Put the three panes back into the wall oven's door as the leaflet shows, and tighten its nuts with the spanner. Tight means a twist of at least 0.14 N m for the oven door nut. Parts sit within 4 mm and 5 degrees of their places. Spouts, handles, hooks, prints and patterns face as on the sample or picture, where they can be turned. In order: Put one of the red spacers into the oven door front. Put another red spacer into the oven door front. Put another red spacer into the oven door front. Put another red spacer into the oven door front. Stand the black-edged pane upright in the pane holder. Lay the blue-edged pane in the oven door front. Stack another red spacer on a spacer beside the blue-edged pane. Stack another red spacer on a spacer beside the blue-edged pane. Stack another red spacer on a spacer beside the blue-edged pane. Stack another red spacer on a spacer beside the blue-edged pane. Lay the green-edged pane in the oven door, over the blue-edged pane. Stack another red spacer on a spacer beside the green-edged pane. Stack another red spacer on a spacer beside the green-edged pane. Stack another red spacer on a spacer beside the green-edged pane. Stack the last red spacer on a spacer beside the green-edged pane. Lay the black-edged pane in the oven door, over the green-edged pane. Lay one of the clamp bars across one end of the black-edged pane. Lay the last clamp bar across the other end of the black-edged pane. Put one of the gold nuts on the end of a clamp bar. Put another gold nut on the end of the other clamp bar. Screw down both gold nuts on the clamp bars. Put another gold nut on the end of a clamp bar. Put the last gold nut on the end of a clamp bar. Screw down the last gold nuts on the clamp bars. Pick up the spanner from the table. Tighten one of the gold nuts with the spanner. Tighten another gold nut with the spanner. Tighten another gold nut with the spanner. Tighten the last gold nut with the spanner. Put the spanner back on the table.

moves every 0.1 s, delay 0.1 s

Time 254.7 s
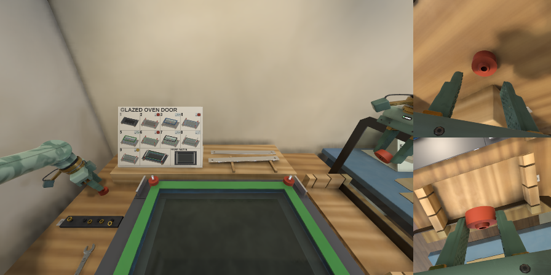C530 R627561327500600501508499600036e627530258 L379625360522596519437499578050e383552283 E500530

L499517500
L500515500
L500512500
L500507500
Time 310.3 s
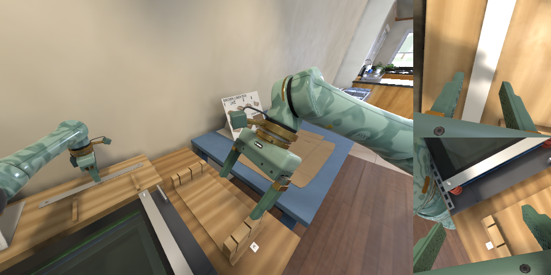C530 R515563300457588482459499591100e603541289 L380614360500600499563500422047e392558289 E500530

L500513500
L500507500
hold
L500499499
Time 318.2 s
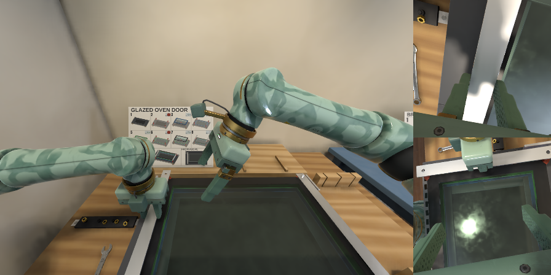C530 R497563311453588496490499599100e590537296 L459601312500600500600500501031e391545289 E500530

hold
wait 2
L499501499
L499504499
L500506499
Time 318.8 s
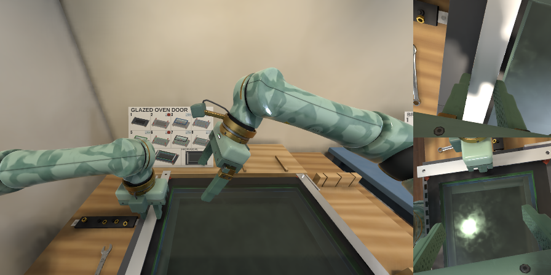C530 R497563311453588496490499599100e590537296 L459601312499600500600501501031e390545289 E500530

L500506499
L500507499
L500506499
L500503499
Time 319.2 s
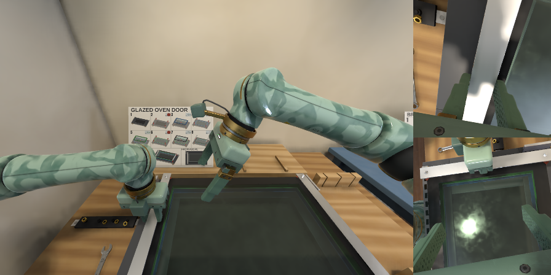C530 R497563311453588496490499599100e590537296 L459605311499600500600501501031e390548289 E500530

hold
hold
L500500500500500500516
hold
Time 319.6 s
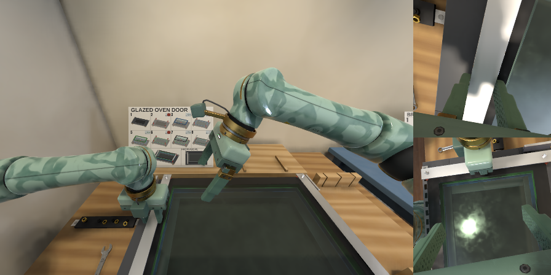C530 R497563311453588496490499599100e590537296 L459606311499600500600501501031e390548289 E500530

hold
hold
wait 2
R502501501500503499460 L500490499
R504504504500506498460 L500482499
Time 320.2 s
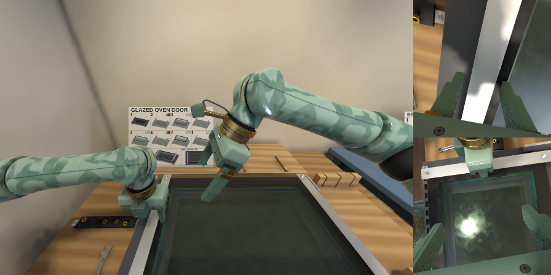C530 R497563311453588496490499599100e590537296 L459606312499600500600501501047e390548289 E500530

R506507506499509497460 L500479499
R508509508499512496464 L500482499
R510511511499515495500 L500489500
R511513512499516495500
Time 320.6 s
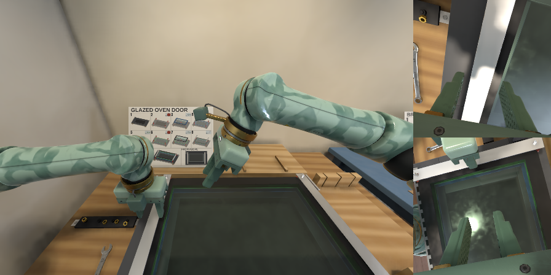C530 R500566314457590501504501600024e591536296 L459598311500600500600500501047e390543289 E500530

R512513512499516494500
R512512511499517494500
R512512511498517495500
R512513511498516495500
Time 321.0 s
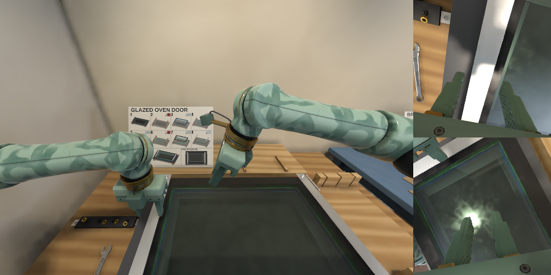C530 R505572319466593509529502596024e592534295 L459597312500600500600500501047e390542289 E500530

R512513511498516495500
R511512511498516495500
R511512510497516495500
R511512510497517495500
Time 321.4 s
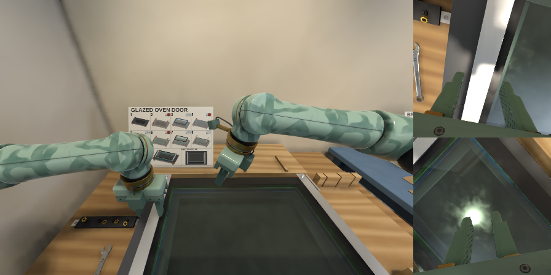C530 R510578324475596513552502585024e592532294 L459597312500600500600500501047e390542289 E500530

R511512510497517495500
R512513510497516496500
R511513510496516496500
R511512510496517496500
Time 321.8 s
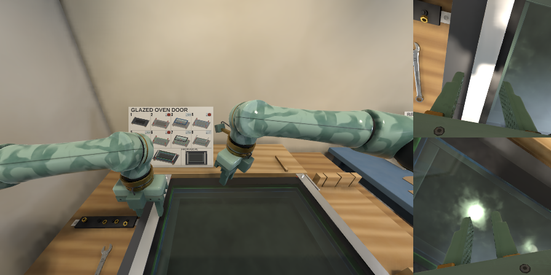C530 R515584329485598513572502569024e591531295 L459598312500600500600500501047e390542289 E500530

R511512509496516497500
R511512509495516497500
R511512509495517497500
R510512509496516497500
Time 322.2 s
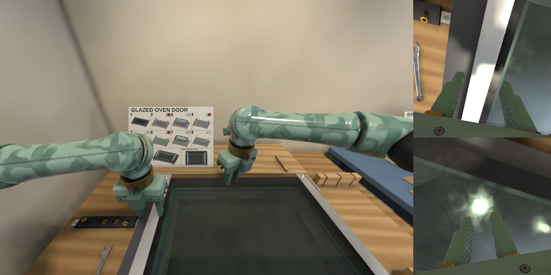C530 R520589334493599508588503548024e588531296 L459597312500600500600500501047e390542289 E500530

R510511508496514497500
R509510507496513497500
R506507505498510498500
R504504503499506498500
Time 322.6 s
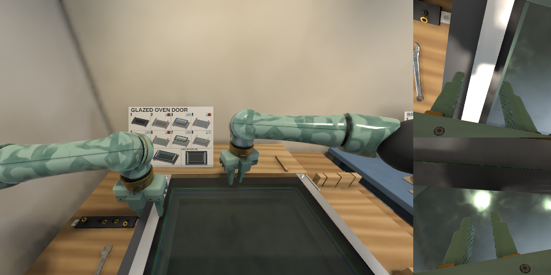C530 R525595337498600502596501527024e586532297 L459597312500600500600500501047e390542289 E500530

R502501501499503499500
hold
hold
B500500501
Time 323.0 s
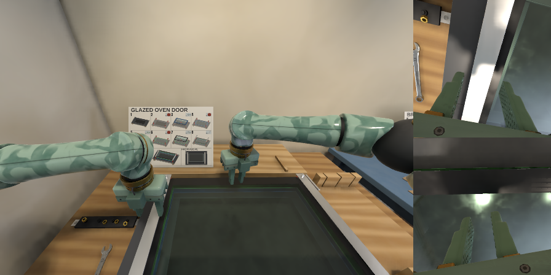C530 R526596338500600500598500521024e585532297 L459597312500600500600500501047e390542289 E500530

B500501506
B501502517
B502504529
B502506540
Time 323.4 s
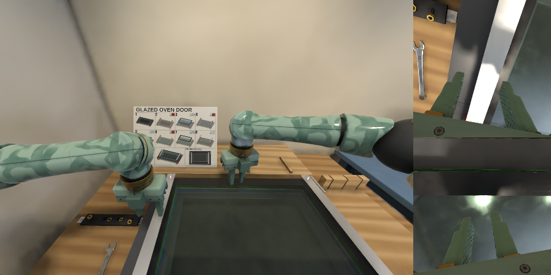C530 R526596338499600501598500521024e586532296 L459597312499600500600501501047e391543290 E500530

B502507551
B503508559
L500499499 B503509566
R500500500 B503510570
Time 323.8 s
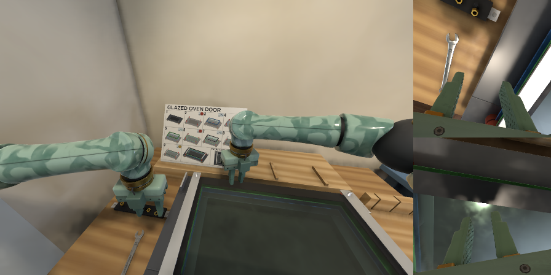C530 R526596338500600500598500521024e588532295 L459597312500600500600500501047e393542291 E500530

B503511575
B504511575
B504510575
B503510571
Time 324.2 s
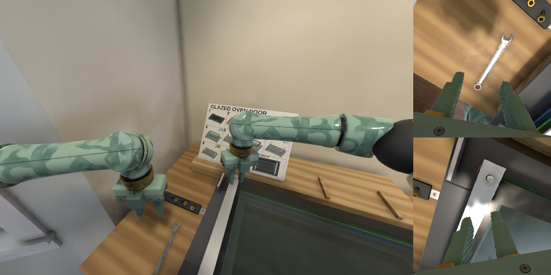C530 R526596338500600500598500521024e588532295 L459597312500600500600500501047e394542291 E500530

B503509567
B503508560
B502507551
B502506541
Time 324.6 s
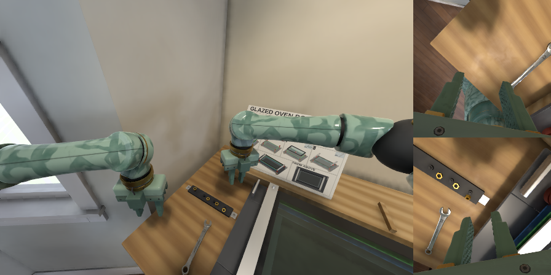C530 R526596338500600500598500521024e587532295 L459597312500600500600500501047e393542291 E500530

B502504530
B501503518
hold
hold
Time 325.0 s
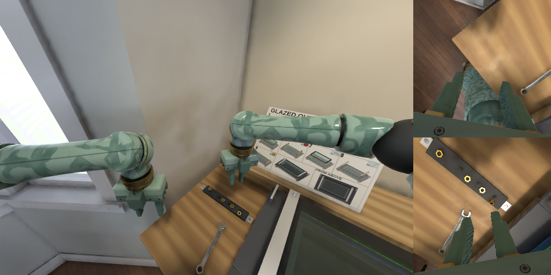C530 R526596338500600500598500521024e585532297 L459597311500600500600500501047e391542289 E500530

hold
hold
hold
R500508499
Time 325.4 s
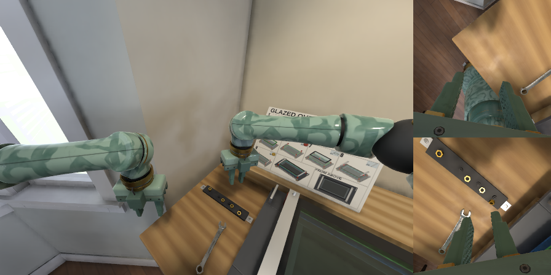C530 R526596338500600500598500521024e585532297 L459597312500600500600500501047e390542289 E500530

R500519500
R500532500
R499542500
R500545500
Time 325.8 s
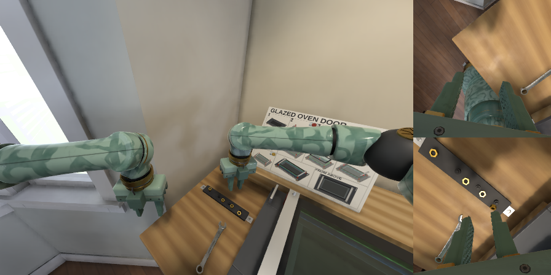C530 R526607338500600500598500521024e585537298 L459597312500600500600500501047e390542289 E500530

R500542500
R500533499
R500521499
R500509500
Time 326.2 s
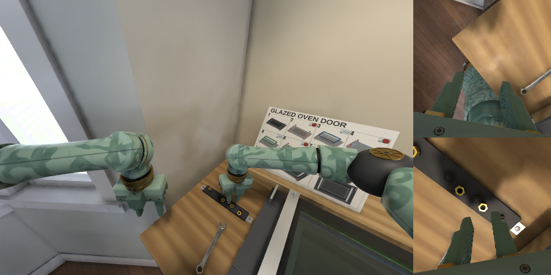C530 R526624339500600500598500521024e583548299 L459597311500600500600500501047e390542289 E500530

hold
hold
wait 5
R501505499501499500500
R501511500501497500500
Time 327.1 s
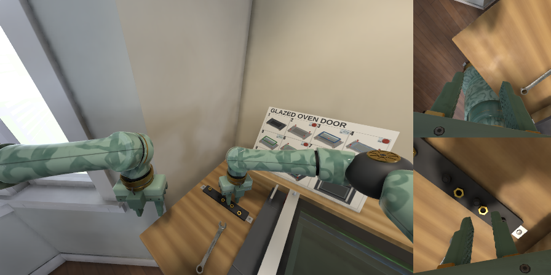C530 R526625339500600500598500521024e583550299 L459597312500600500600500501047e390542289 E500530

R501513500500496500500
R501513499
R500511499500499500500
R500508500
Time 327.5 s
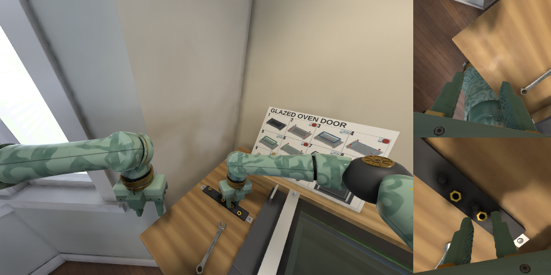C530 R526631339500600501597500525024e583553299 L459597312500600500600500501047e390542289 E500530

R500505500
hold
hold
R500499499500500500497
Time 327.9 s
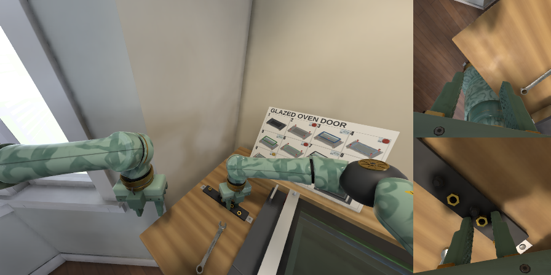C530 R526633339500600501597500525024e582555299 L459597312500600500600500501047e390542289 E500530

hold
R500499500500500500497
hold
R500499499500500500497
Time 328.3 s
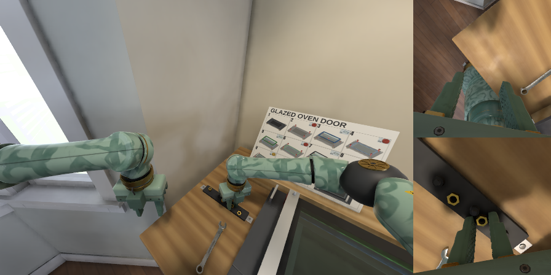C530 R526633339500600501597500525018e582555299 L459597312500600500600500501047e390542289 E500530

hold
R500500500500500500497
hold
R500500499500500500497
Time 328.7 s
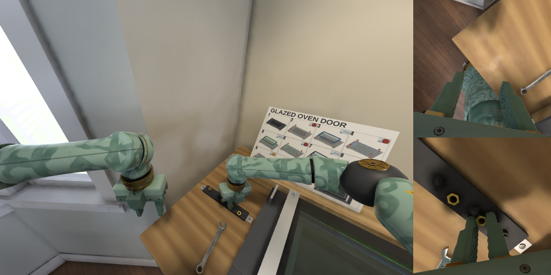C530 R526633339500600501597500525013e582555299 L459597312500600500600500501047e390542289 E500530

hold
R500500499500500500497
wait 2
R500493500
R500486500
R500479500
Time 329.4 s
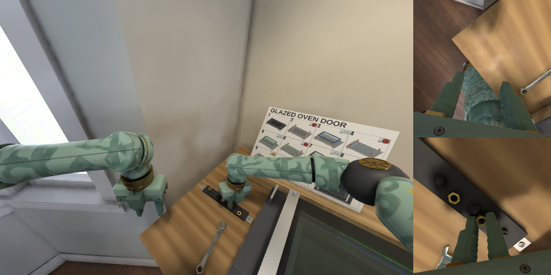C530 R526631339500600501597500525012e582554299 L459597311500600500600500501047e390542289 E500530

R500473499
R500463499
R501455499
R504451499500500500500
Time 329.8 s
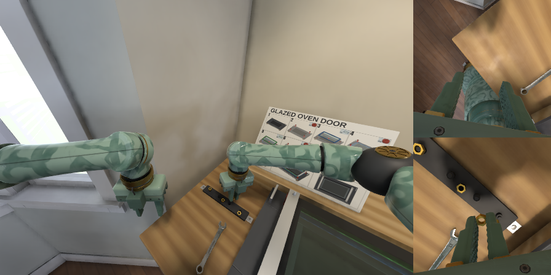C530 R526617339500600501597500525012e584547299 L459597312500600500600500501047e390542289 E500530

R509452498
R522459496500502500500
R536468494500503500500
R546481493499504500500
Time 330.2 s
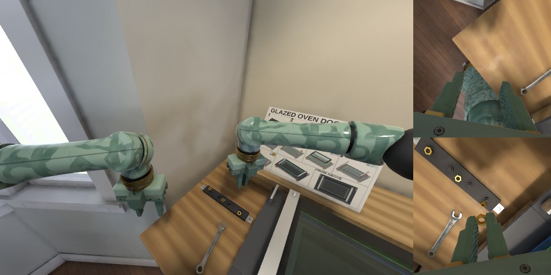C530 R533598337499600502597500524012e590535296 L459597312500600500600500501047e391542289 E500530

R550491492499504500500
R551496491500504500500
R551497491500504500500
R552497491499504499500
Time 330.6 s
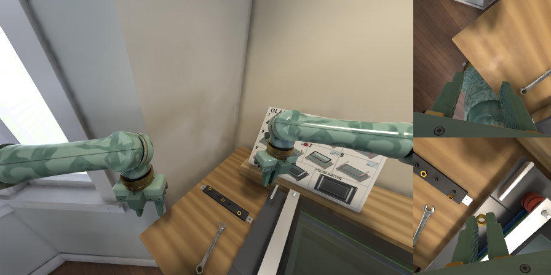C530 R555594334499600502598501518012e607533285 L459597312500600500600500501047e390542289 E500530

R551497492499504499500
R550497492500504499500
R551497491500505500500
R551497491500505500500
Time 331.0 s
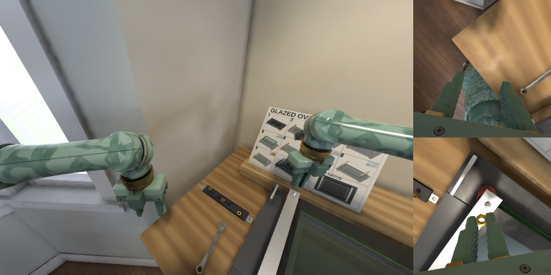C530 R578592330499600502599501512012e620535272 L459597312500600500600500501047e390542289 E500530

R551496492500504499500
R551496492500504499500
R550496491500504500500
R551496491500504500500
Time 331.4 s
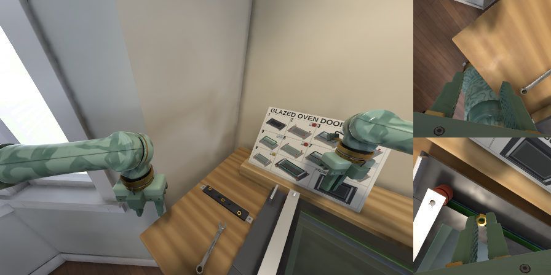C530 R600591326499600502600501505012e628537260 L459597312500600500600500501047e390542289 E500530

R551497491499504499500
R550497492499504499500
R550496492500505499500
R550496491500505499500
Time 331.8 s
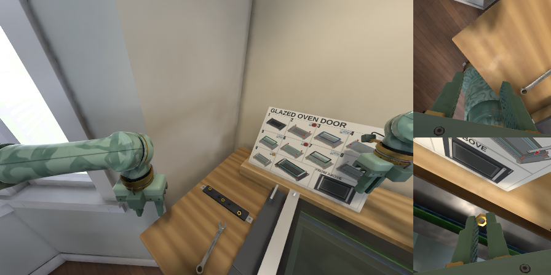C530 R623590322499600501600501499012e632540250 L459597312500600500600500501047e390542289 E500530

R551496491500504499500e504498490
R551497492500504499500
R549496493500504500500
R545497493500504500500
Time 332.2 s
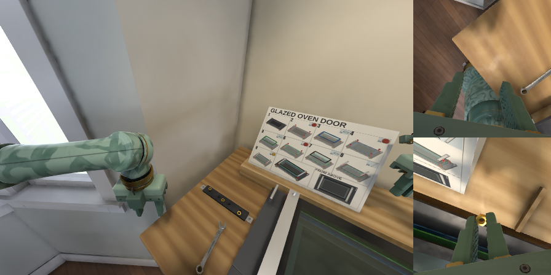C530 R646588317499600501600501492012e634540246 L459597312500600500600500501047e390542289 E500530

R540497493501503499500
R530497495500502498500
R519498497500502499500
R508499500
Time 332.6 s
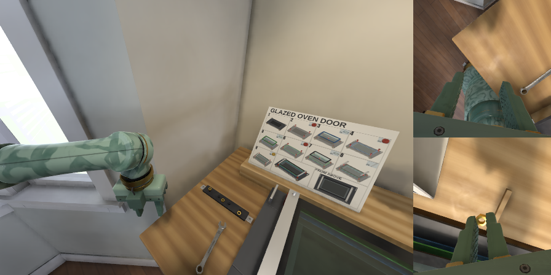C530 R661587314499600501599501488012e633540248 L459597312500600500600500501047e390542289 E500530

R502499500
R500499500500500499500
hold
B500500499
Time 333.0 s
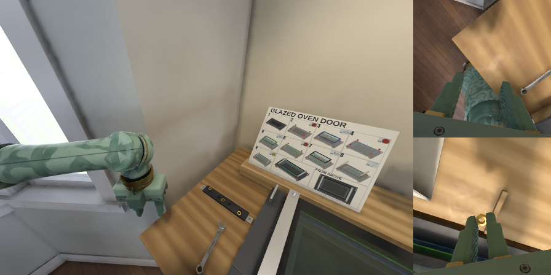C530 R663587314500600501599501487012e633540248 L459597312500600500600500501047e390542289 E500530

B498501491
B494504475
B490507459
B486510446
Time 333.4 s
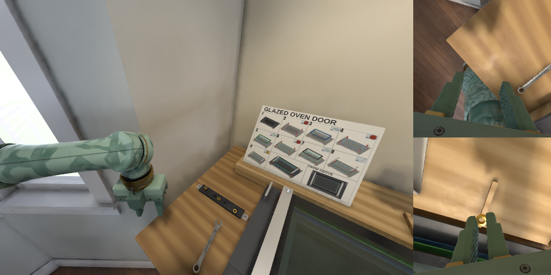C530 R663587314500600501599500487012e633540251 L459597311500600500600500501047e389542287 E500530

B484511438
B484511435
B486511439
B487510445
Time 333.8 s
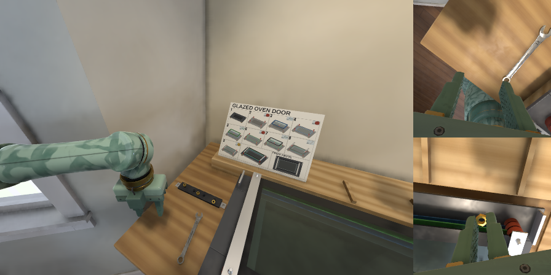C530 R663587314500600501599500487012e632540253 L459597312500600500600500501047e389542287 E500530

B490507457
B493504473
B497502489
hold
